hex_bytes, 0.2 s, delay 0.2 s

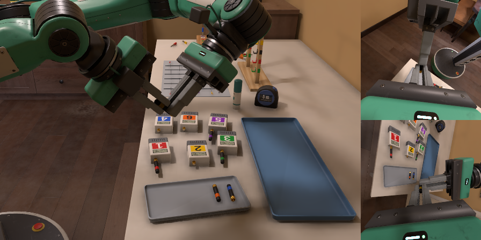R -36 271 583, 62 70 35, 62 -71 34, 8. L -14 283 595, -64 69 -34, -48 -1 88, 9. Camera 506, 0 46 89, 100 0 0

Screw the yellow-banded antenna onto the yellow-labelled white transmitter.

800800800800800800FFF7E78057F1800800800C46
